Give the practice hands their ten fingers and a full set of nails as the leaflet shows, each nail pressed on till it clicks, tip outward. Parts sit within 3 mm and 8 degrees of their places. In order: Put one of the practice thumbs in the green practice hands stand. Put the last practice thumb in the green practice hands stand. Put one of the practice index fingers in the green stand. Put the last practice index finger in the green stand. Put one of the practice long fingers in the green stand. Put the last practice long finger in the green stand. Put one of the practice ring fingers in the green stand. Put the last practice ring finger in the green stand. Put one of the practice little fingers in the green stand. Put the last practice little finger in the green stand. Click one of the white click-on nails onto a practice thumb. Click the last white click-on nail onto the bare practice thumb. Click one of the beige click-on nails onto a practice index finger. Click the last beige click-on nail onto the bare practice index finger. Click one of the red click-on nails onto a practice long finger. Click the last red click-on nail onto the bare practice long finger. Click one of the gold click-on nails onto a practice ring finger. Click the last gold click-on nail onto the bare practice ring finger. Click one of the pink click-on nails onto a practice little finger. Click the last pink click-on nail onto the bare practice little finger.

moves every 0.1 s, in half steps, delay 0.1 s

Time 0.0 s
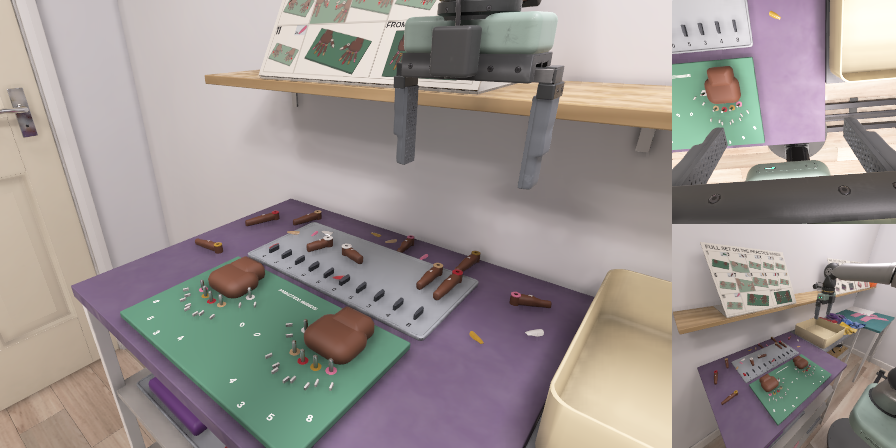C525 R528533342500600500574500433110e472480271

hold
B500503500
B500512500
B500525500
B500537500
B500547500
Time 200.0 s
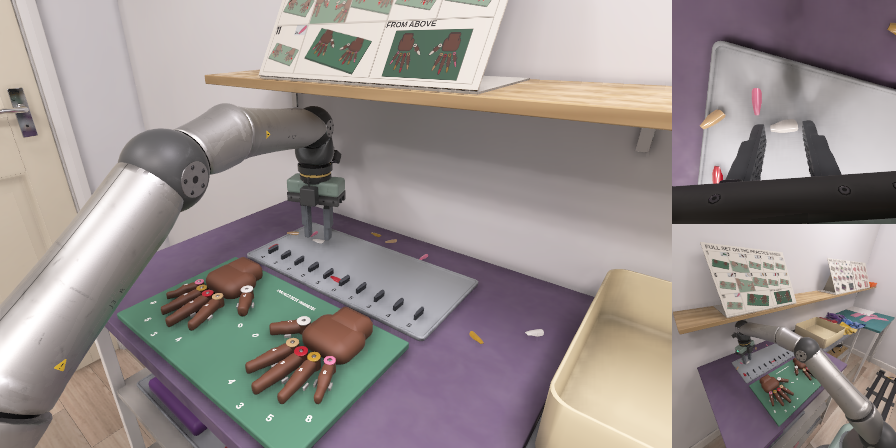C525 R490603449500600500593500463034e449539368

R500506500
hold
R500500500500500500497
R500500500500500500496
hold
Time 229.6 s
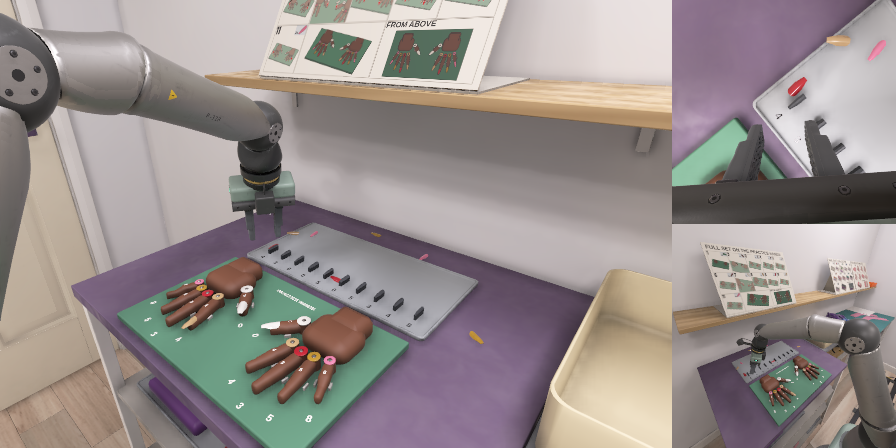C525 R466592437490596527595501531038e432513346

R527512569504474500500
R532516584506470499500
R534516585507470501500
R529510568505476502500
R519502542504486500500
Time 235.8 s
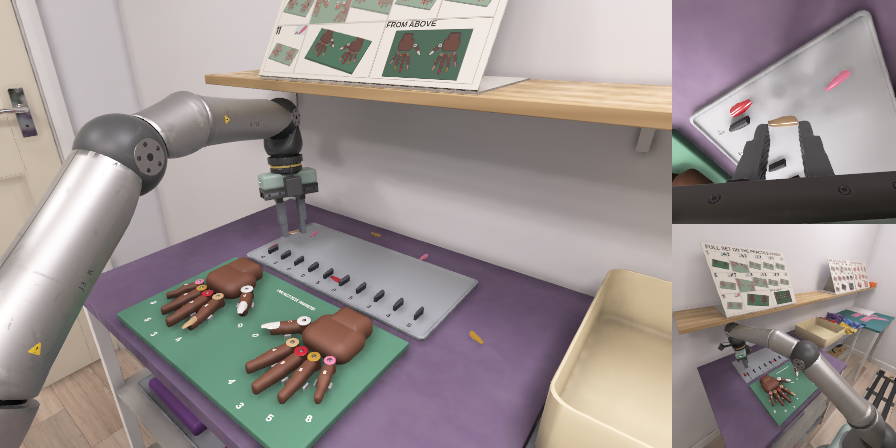C525 R476597437505599485595500530027e433528366

R487488423500522500500
R487478418501524502500
R484474406501528502500
R483480389498532501500
R480486377498536501500
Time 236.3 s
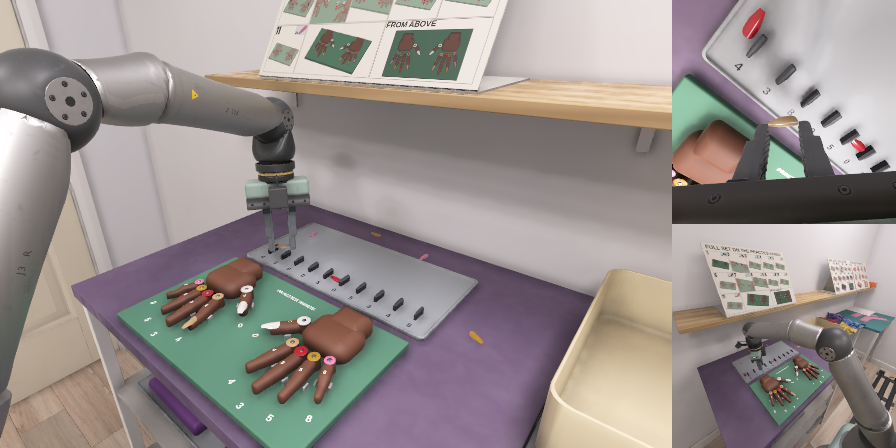C525 R472592412501599485600500505027e426511347

R480494373498538501500
R480498373498538501500
R482498372498538501500
R482500377498536501500
R481504386496534502500
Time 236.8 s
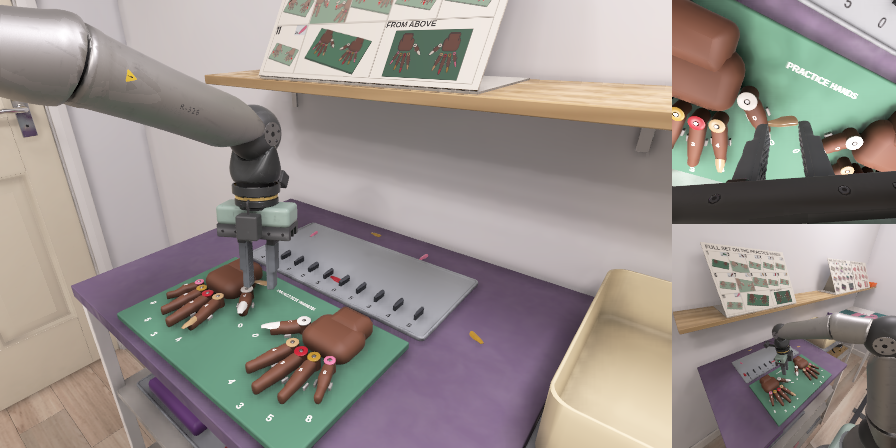C525 R468592380495599485596500472027e418500319

R486514412496526500500
R492528442497518499500
R495536469498510501500
R498538486
R500530496
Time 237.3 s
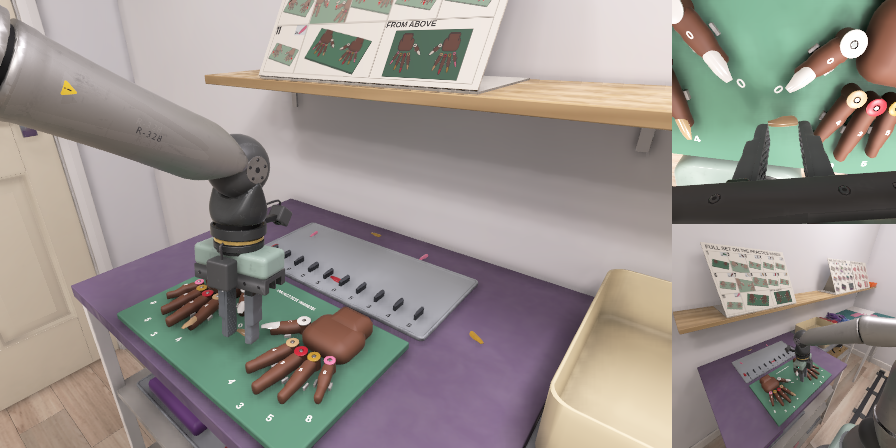C525 R465598362492599485589500455027e416499312

R502516499
hold
hold
hold
R500500500500500500505
hold
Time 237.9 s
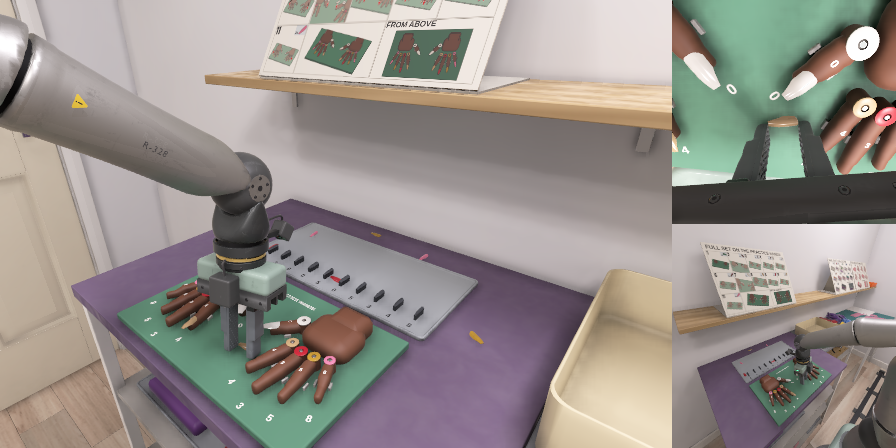C525 R465602362492599485589500455027e417499313

hold
hold
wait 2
R501490502
R502472505
R502468505500518496500
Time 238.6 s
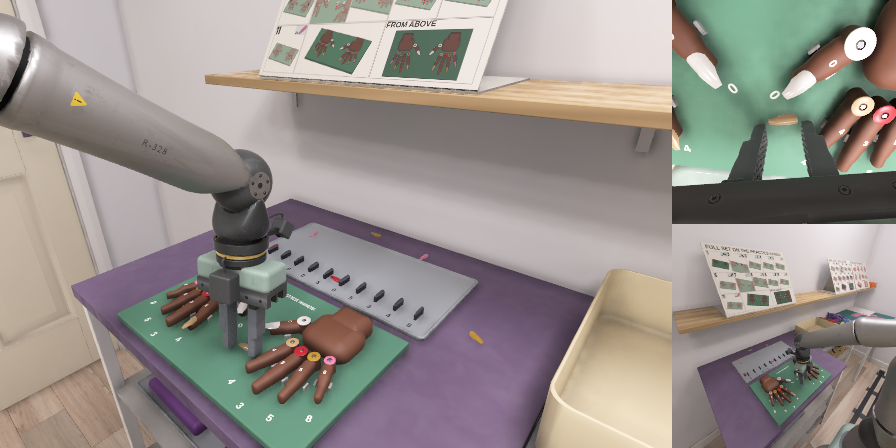C525 R465599363492599485589500455032e416499312

R502482504500548491500
R503492501501568488500
R503494501503576488500
R503494501503582488486
R503494503505594487500
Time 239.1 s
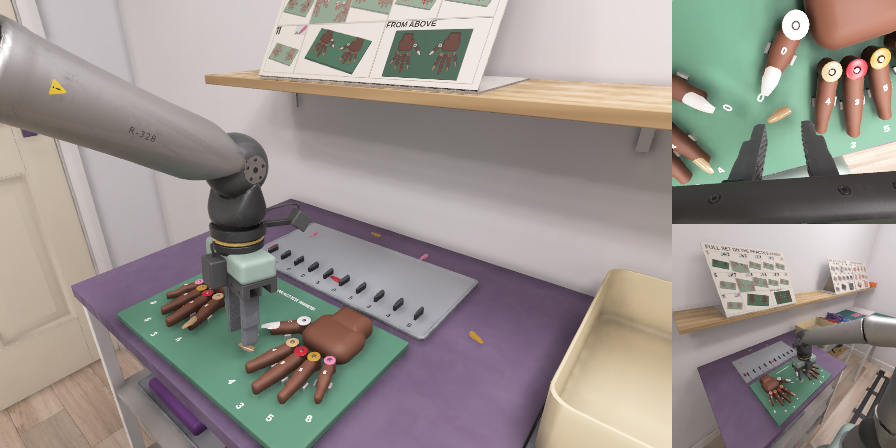C525 R466595363495600492537494407018e415499307

R504494505507602486500
R504494505508602488500
R503496503507590492500
R503500501506568495500
R503504501504542498500
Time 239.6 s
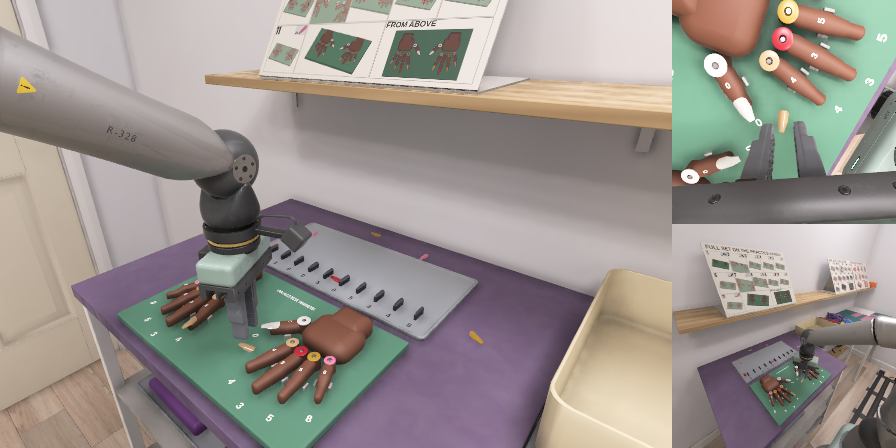C525 R467594364500600499462499408018e413498303

R501502502502518499500
hold
hold
hold
R499518498
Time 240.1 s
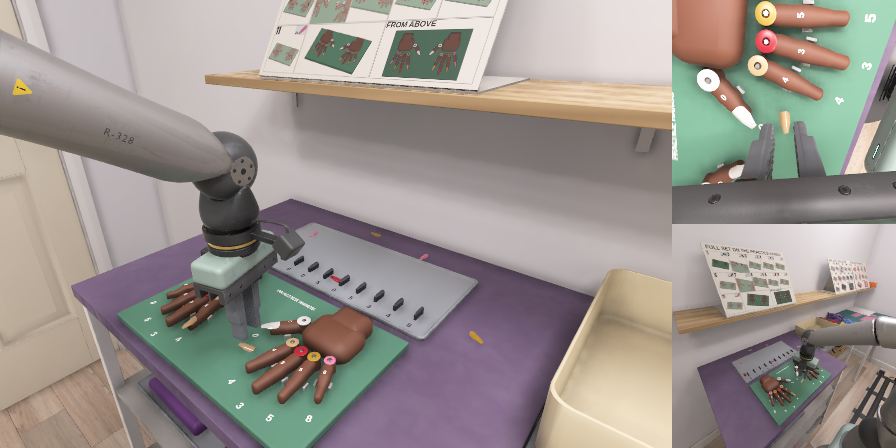C525 R467595364500600500455500411018e412498302

R499534498
R502534499
R502524499
R500514500
R501506502
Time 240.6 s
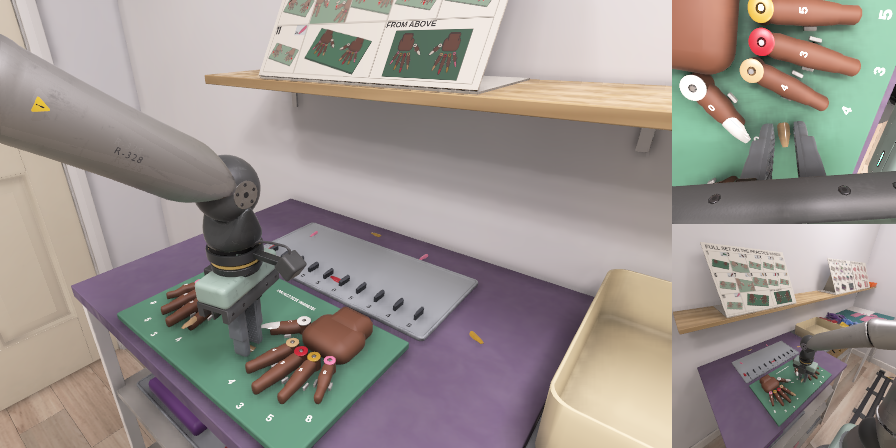C525 R467602364500600500455500411018e414498306

hold
R500502500500500500490
hold
hold
hold
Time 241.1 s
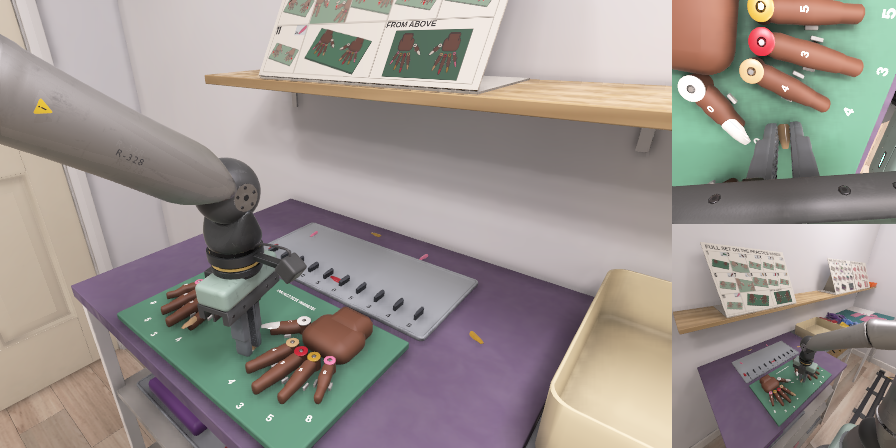C525 R467602364500600500455500411011e414498306

R500498500
R500480500
R499464498500494500500
R501470488500470500500
R506486480500444500500
R506492475500432500500
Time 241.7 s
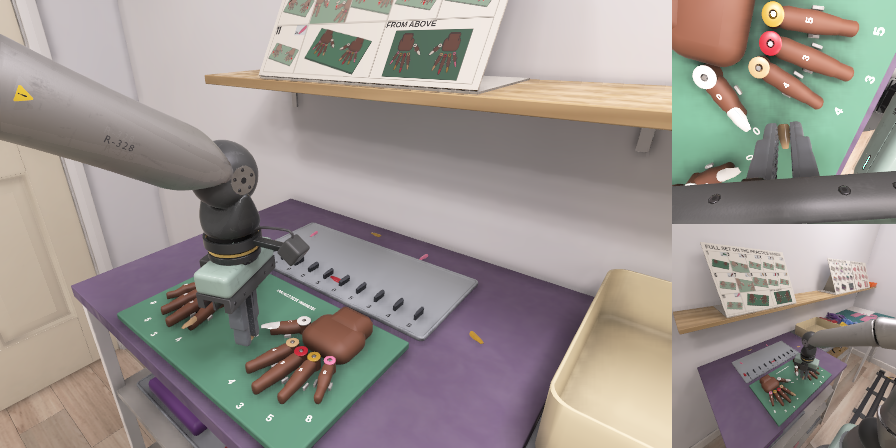C525 R468596362500600500476500403011e412498302

R506492473499428498500
R506490469499418498500
R507492466499414498500e496502467
R506506473499432498500
R502516484500456500500
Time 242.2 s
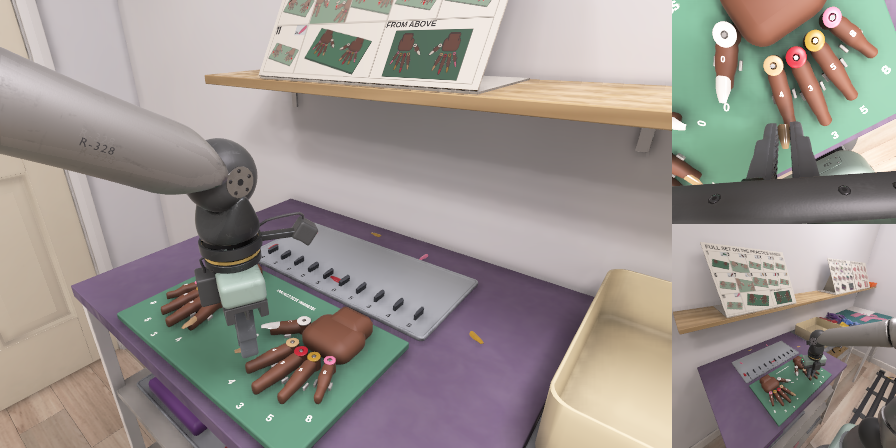C525 R469595354502600501546500411011e411498295

R501514493500478500500
hold
hold
hold
R502504499500500500500
R503510501
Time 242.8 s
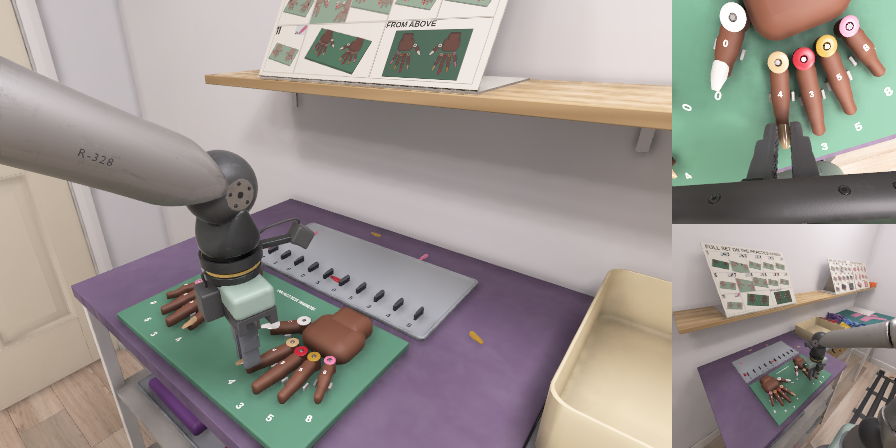C525 R469597353502600501555500416011e411498295

R501510502
R500508500
R499506498
R500506500
hold
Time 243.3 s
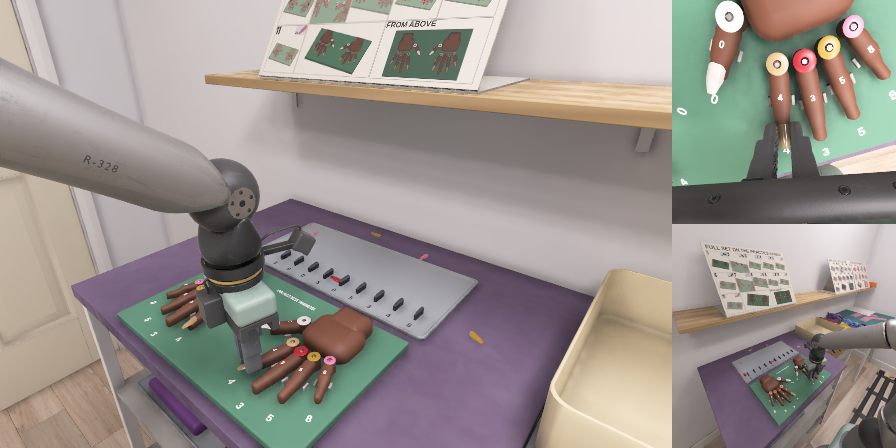C525 R469599353502600501555500416011e412498296

hold
R500500500500498500506
hold
R500500500500500500500
hold
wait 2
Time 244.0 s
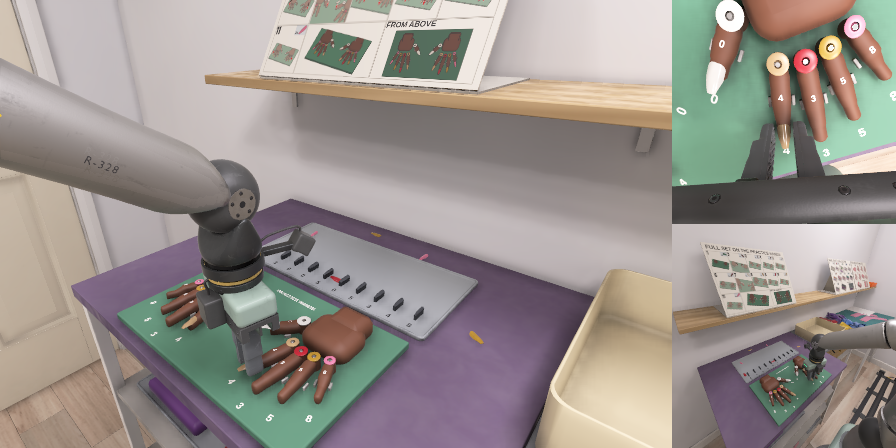C525 R469599353502600501555500417017e412498296

R500498500
R500482500
R504468509500506500500
R531476559500540500500
R559496612501572502504
R567506628499580503500
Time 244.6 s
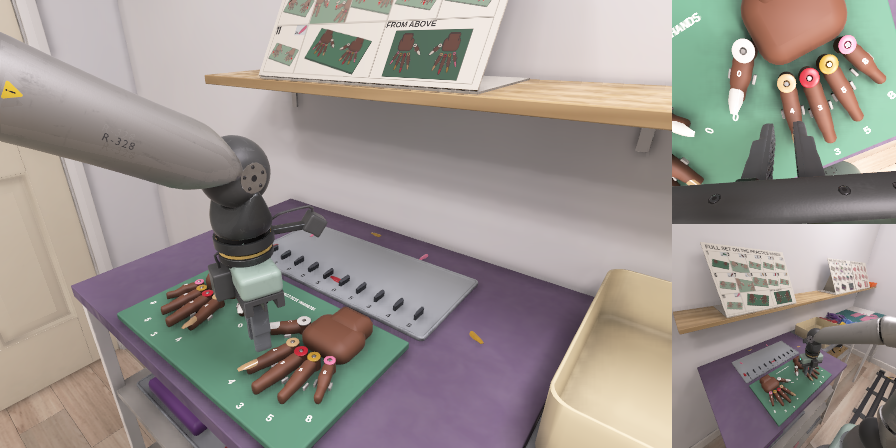C525 R476595366501600501529500404021e416499308

R561504615501576502497
R559506612502574499500
R558506610500572500500e534542614
R556504611500570500500
R553504603502566499500
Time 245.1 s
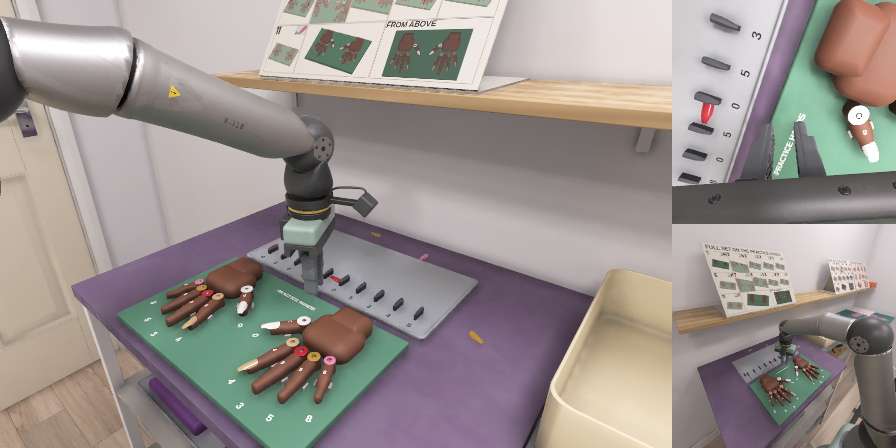C525 R492596397500600499460499408018e427509341

R543506580502554499500
R528506553502536499500
R515504528502518499500
hold
hold
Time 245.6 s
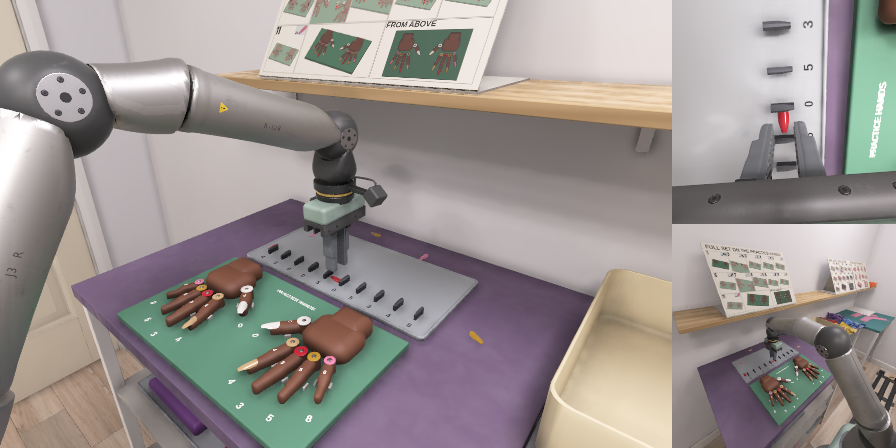C525 R499597410500600500435500424018e432517353

hold
R500516500500502500500
R498532501
R498534501
R500524500
